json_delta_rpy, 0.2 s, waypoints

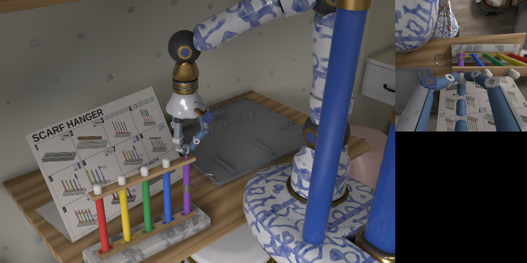R 255 282 254, -1 0 -100, 51 86 0, 13, tips 0 -14 146, 13 7 146, -12 7 146. Base. Camera -531 822 834, 70 -51 -49, -59 -81 0

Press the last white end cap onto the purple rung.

{"arm": {"position": {"x": 0.4, "y": -0.8, "z": -3.7}, "rotation": {"roll": 0.3, "pitch": 0.9, "yaw": 0.0}, "grip": 0.00, "thumb": {"thumb_x": 1.0, "thumb_y": 8.0, "thumb_z": -3.9}, "index": {"index_x": -9.2, "index_y": -7.0, "index_z": -5.1}, "middle": {"middle_x": 7.3, "middle_y": -4.5, "middle_z": -4.1}}, "base": {"forward": 0.0, "left": 0.1, "turn_left": 0.0}}
